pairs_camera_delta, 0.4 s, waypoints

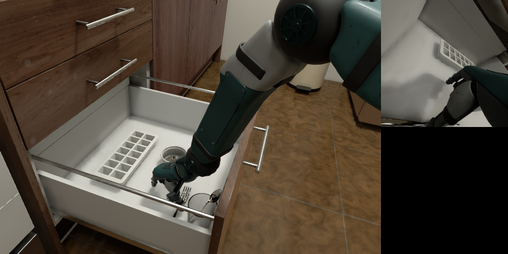R -67 191 765, -2 80 60, -71 -43 56, 72, tips 15 -12 123, 15 105 124, 6 44 74. Camera 625, 6 -81 -58

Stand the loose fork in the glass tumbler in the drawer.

position x=+0 y=+8 z=+5 rotation rx=+0.2 ry=-0.1 rz=+0.2 grip=-1 thumb thumb_x=+0 thumb_y=+0 thumb_z=+0 index index_x=+0 index_y=+0 index_z=+0 middle middle_x=+0 middle_y=+0 middle_z=+0
